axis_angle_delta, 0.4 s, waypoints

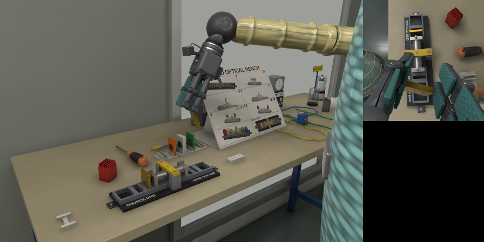R 548 -409 225, 23 43 -87, 68 -71 -17, 39. Camera 213 299 433, 43 -85 -32, -89 -45 0

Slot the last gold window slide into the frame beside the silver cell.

position: -0.6 2.8 -7.9; rotation: 0.13 -0.64 0.76 22.7; gripper: 3.2
